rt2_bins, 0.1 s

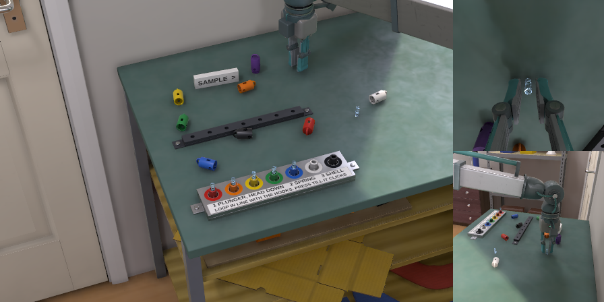R 462 -682 28, 0 0 -100, -51 86 1, 17. Base. Camera 742 738 1059, -5 -74 -67, -99 11 -5

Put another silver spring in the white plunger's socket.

0 128 128 128 127 129 128 237 128 128 128
